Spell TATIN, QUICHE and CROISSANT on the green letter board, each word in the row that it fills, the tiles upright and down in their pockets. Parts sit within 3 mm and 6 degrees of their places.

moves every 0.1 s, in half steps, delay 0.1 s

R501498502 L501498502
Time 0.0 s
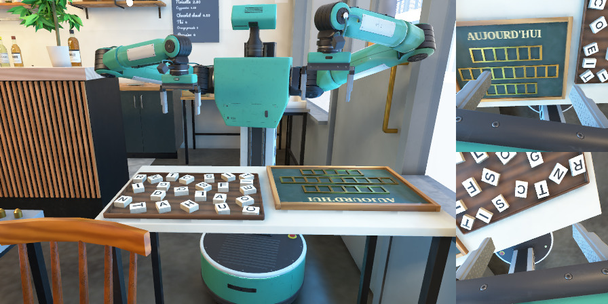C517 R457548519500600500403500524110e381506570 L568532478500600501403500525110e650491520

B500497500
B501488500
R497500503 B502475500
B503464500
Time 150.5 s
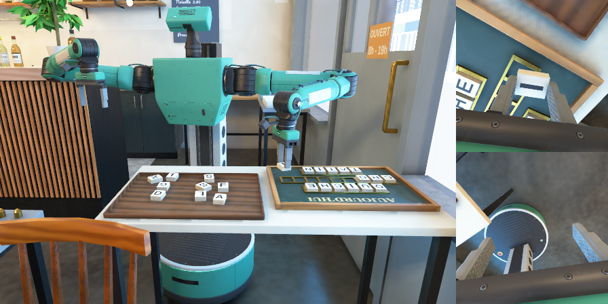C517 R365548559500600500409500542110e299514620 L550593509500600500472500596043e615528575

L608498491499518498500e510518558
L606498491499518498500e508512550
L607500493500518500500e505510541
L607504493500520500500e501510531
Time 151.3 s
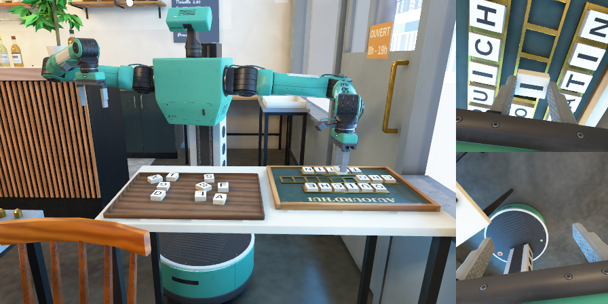C517 R365548559500600500409500542110e299514620 L598595504499600500500500600043e618534595

L527512498
L511506501
hold
hold
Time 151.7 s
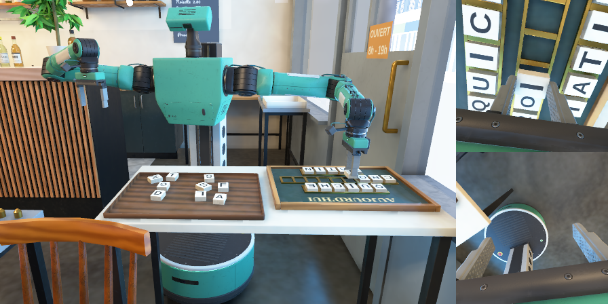C517 R365548559500600500409500542110e299514620 L604598503500600500504500600043e618534595

hold
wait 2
L496496501
hold
hold
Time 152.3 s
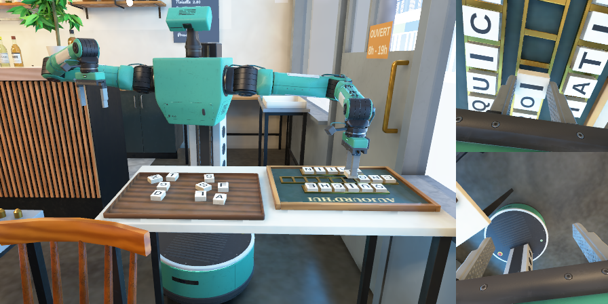C517 R365548559500600500409500542110e298514620 L603597503500600500504500600043e618534595

hold
L499504503
L499510503500502500500
L499512503
L499514503
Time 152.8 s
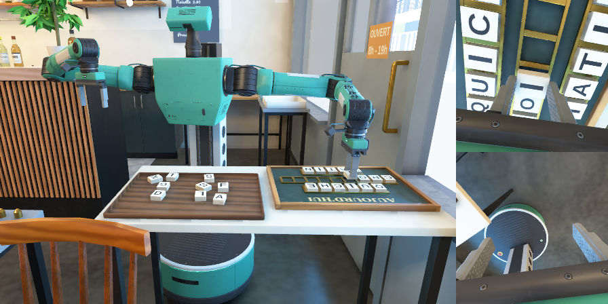C517 R365548559500600500409500542110e298514620 L603599503500600500504500600043e618534594

L499514503
L499512503
L501506502
hold
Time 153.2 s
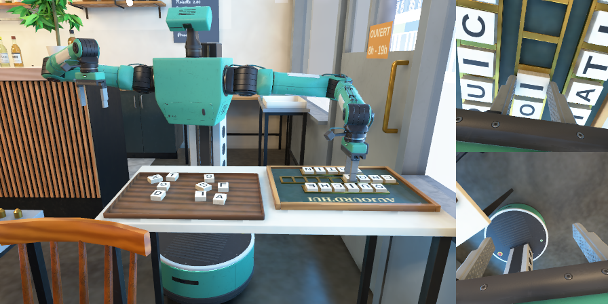C517 R365548559500600500409500542110e298514620 L603602503500600500505500600043e618533594

hold
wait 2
L499498503499500498510
L499498503499500498508
hold
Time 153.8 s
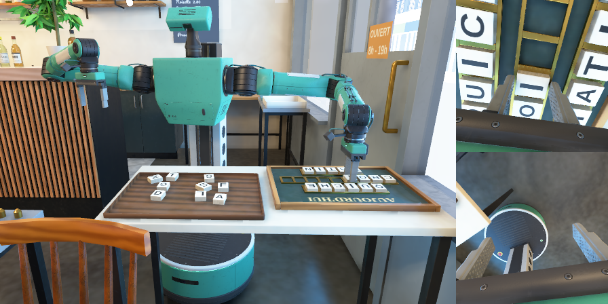C517 R365548559500600500409500542110e298514620 L603603503501600500505500600051e618533594

hold
L501490502
L501474502
L492468502
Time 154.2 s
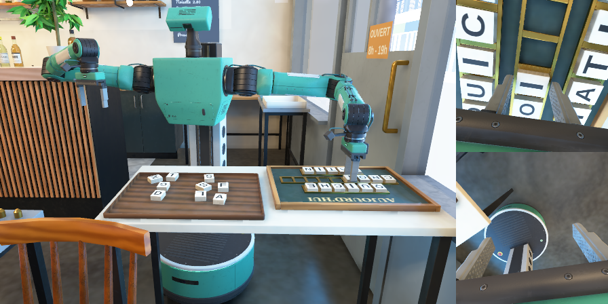C517 R365548559500600500409500542110e298514620 L603601503501600500505500600051e618533594

L482472502
L463478503500498500500
L440482504e500504494
L418486505500498500500e500506485
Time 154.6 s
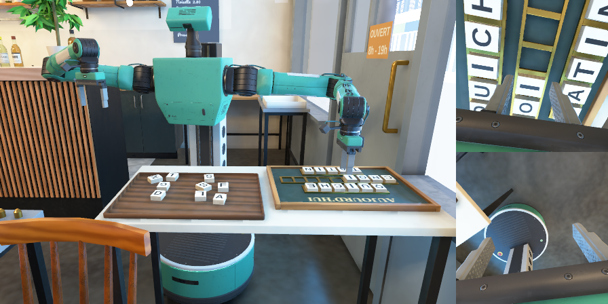C517 R365548559500600500409500542110e298514620 L597596503501600500504500600051e618533594

L399490507500496500500
L389494508501496502500
L385496509501496502500
L385496507
